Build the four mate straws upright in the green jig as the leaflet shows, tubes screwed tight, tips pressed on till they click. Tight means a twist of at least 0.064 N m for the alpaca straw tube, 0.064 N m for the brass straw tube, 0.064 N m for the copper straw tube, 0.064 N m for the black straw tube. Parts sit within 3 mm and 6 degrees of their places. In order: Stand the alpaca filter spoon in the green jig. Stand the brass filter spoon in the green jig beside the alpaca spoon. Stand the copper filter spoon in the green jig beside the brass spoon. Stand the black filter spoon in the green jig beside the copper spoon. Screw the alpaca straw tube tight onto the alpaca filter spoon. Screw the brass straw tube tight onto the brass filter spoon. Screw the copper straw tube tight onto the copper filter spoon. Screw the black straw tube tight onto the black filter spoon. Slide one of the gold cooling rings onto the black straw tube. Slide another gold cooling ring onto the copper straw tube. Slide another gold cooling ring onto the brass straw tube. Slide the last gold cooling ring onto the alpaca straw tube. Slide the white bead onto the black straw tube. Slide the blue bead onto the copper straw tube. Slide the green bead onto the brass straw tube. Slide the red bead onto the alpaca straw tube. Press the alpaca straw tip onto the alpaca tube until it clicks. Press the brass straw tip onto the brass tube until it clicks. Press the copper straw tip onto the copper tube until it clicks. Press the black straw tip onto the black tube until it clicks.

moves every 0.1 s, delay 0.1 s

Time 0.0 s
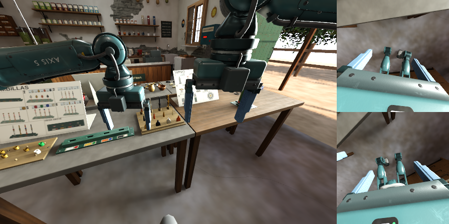C531 R527539305500600499600500500110e597496281 L469557321500600500600500500110e401514293 E500532

hold
R500497500 L500497500
R500490500e500491500 L500490500e500491500
R500481500e500482500 L500481500e500482500
R500476500e500476500 L500475500e500476500
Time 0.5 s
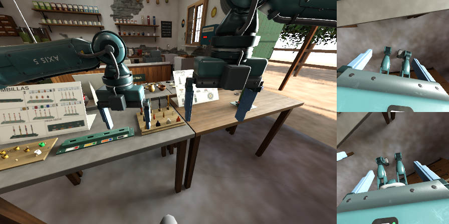C531 R527538305500600499600500500110e597497281 L469556321500600500600500500110e401515293 E500532

R500475500e500476500 L500475500e500476500
R500477500e500477500 L500477500e500477500
R500482500e501479500 L500483500e500479500
R500491500e501487500 L500491500
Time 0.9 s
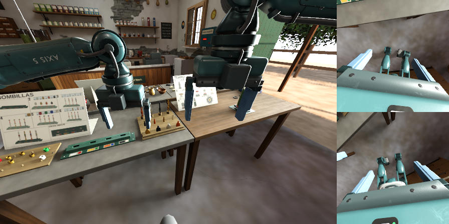C531 R527538305500600499600500500110e597497281 L469556321500600500600500500110e401515293 E500532

hold
hold
hold
hold
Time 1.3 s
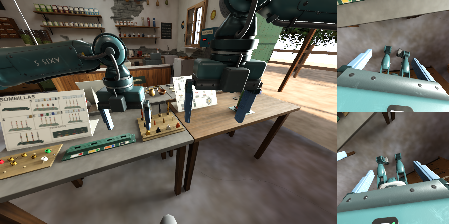C531 R527539305500600499600500500110e597496281 L469557321500600500600500500110e401514293 E500532

hold
B503502503
B509507508
B516514514
B523520520
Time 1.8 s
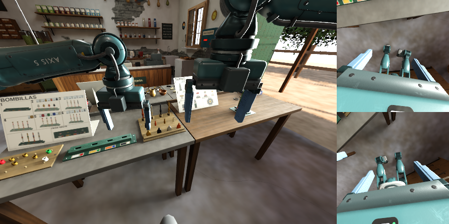C531 R527539305500600499600500500110e597496282 L469557321500600501600500500110e401514293 E500532

B530525525
B535529530
B539533534
B542537537
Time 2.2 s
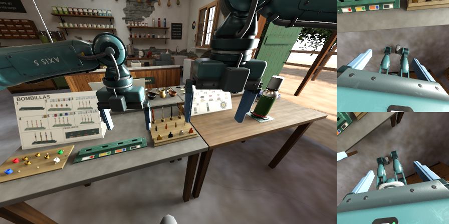C531 R527539305500600499600500500110e597496281 L469557321500600500600500500110e401514293 E500532

B544539539
B545540540
B545539540
B544538538
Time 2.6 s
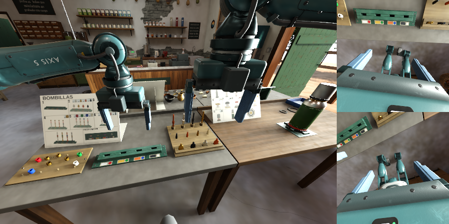C531 R527539305500600499600500500110e594496285 L469557321500600500600500500110e398514294 E500532

B542536537
B539533534
B534529530
B529525525
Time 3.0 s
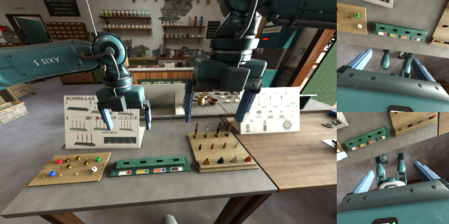C531 R527539305500600499600500500110e597496281 L469557321501600500600499500110e401514293 E500532

B523520521
B516514515
B509507508
hold
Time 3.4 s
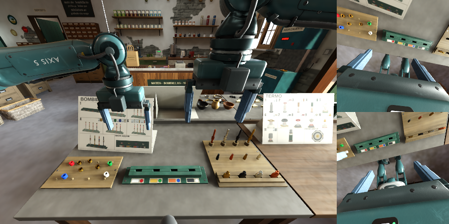C531 R527539305500600499600500500110e598496281 L469557321501600500600499500110e402514292 E500532

hold
hold
hold
hold
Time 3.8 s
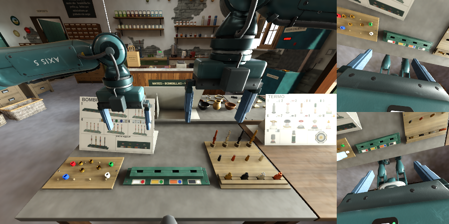C531 R527539305500600499600500500110e597496281 L469557321500600500600500500110e401514293 E500532

hold
hold
E500507
E500528
E500554
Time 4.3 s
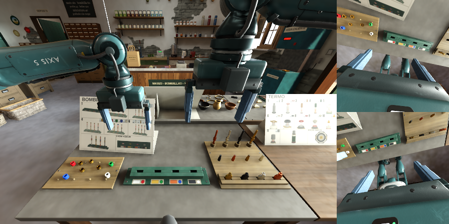C531 R527539305500600499600500500110e597496281 L469557321500600500600500500110e401514293 E500532

E500571
E500566
hold
hold
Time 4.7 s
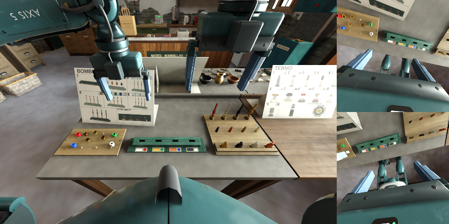C545 R527534308500600499600500500110e597491284 L469552324500600500600500500110e401509295 E500546

hold
hold
hold
hold
hold
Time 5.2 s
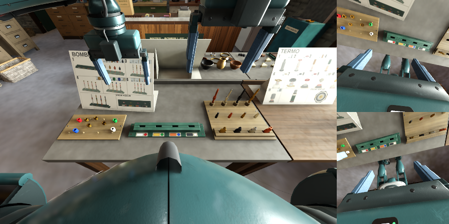C549 R527533309500600499600500500110e597490285 L469551325500600500600500500110e401508296 E500550

R510505501500505500460 L488505501500500500460
R521510503500510500460 L474511502500500500460
R532516505500515500460 L461517503500500500460
R538519506500518500460 L454519505500500500460
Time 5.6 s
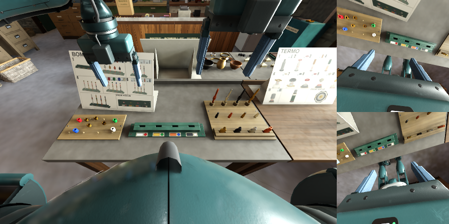C549 R533535310500600499600500490091e601491283 L462554325500600500600500500092e397510294 E500550

R541522506500519500460e530517482 L450521505500500500460
R541523506500520500460e529518480 L449521504500500501460
R540523506500520500460e526520481 L449521504500500501460
R540524506500520500464e524522482 L449522505
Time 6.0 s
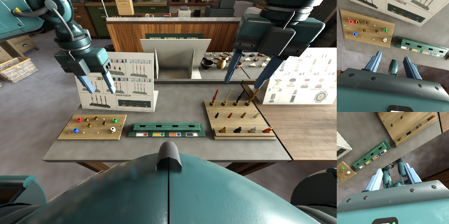C549 R550545312499600499593500463055e613499276 L442562327500600500600500500056e384518285 E500550

R539525507500520499500 L449521505
R538526506500519499500 L450521505
R538527506500519499500 L450521505
R537528506500520500500 L453520504
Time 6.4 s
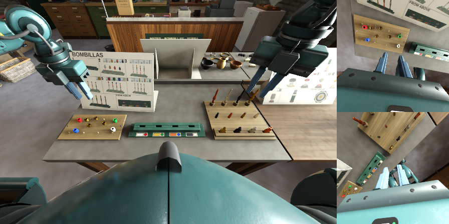C549 R564554314500600499581500441024e623509269 L423570329500600500600500500030e375526273 E500550

R536530505500520500500 L462516503
R535531505500520500500 L473511502
R534532505500520499500 L486506502
R533533505500520499500 L495502501
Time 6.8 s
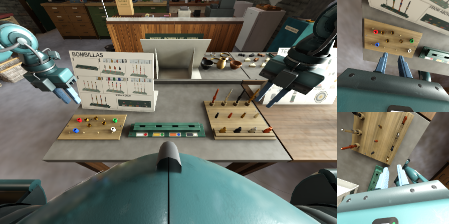C549 R581568316499600499558500419024e629519261 L406578330500600500600500500030e371530265 E500550

R530535505501519500500
R529537505501519500500
R525539504500519500500
R522540504500520500500
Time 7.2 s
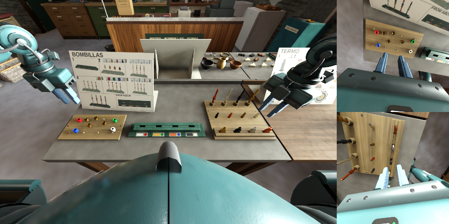C549 R592581318499600499537500407024e633527255 L406578330500600500600500500030e371530265 E500550

R518542503500520500500
R513541502500518500500
R507534501500514499500
R503525501501511499500
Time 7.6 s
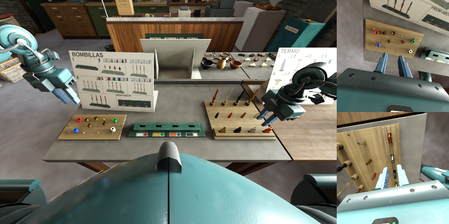C549 R600600319499600499507499400024e633531253 L406578330500600500600500500030e371530265 E500550

R501513500501506500500
hold
R500500500
hold
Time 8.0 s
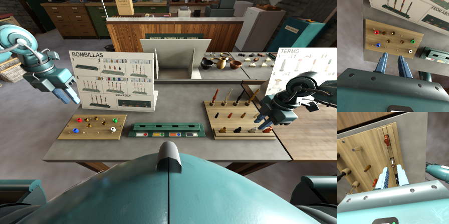C549 R600605319500600500499499400024e633532254 L406578330500600500600500500030e371530265 E500550

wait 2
R500505500
R500511499
R500517499
R500519500
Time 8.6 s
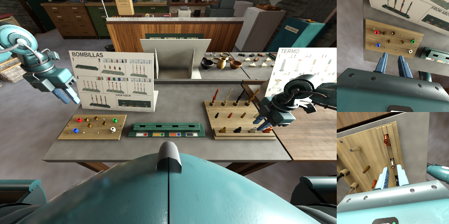C549 R600607319500600499500499400024e633533254 L406578330500600500600500500030e371530265 E500550

R500518501
R500514500
R500508500
hold
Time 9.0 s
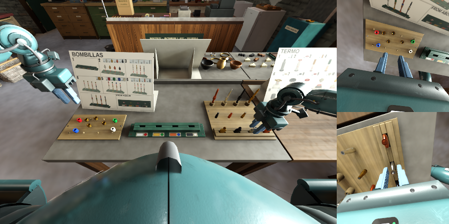C549 R600615319500600499500499400024e633534256 L406578330500600500600500500030e371530265 E500550

R500500500
hold
R500500500500500500483
R500500500
hold
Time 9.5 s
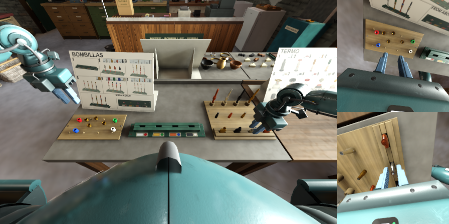C549 R600615319500600499500499400018e633534256 L406578330500600500600500500030e371530265 E500550

hold
hold
hold
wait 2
R499485500
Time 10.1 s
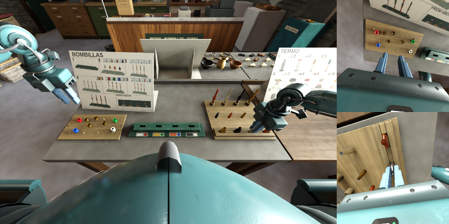C549 R600615319500600499500499400010e633534256 L406578330500600500600500500030e371530265 E500550

R496470500
R486460501
R474459501
R460465502
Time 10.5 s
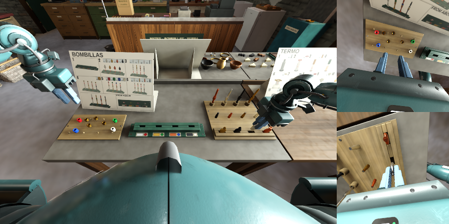C549 R598605319499600500499500400010e633533255 L406578330500600500600500500030e371530265 E500550

R450474502
R445484503
R443490503
R442495503
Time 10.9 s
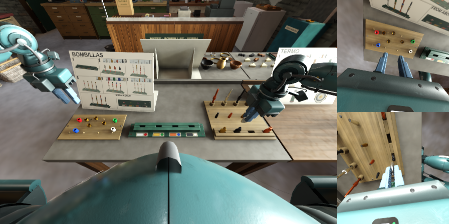C549 R579593320500600500500500400010e629527266 L406578330500600500600500500030e371530265 E500550

R442498503500500500500
R442500503e467488544
R442502503e463489542
R442504503e460492540 Le501496499
